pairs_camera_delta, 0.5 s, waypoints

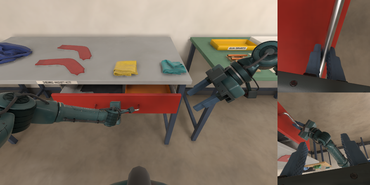R 185 23 441, -67 55 49, 0 66 -75, 60. L -114 98 761, 2 -2 100, 0 100 2, 12. Base. Head 0 41. Camera 636, 0 -75 -66

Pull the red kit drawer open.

R: position x=+0 y=+0 z=+0 | L: position x=-5 y=+117 z=-134 rotation rx=-0.6 ry=-0.2 rz=-0.3 grip=-11
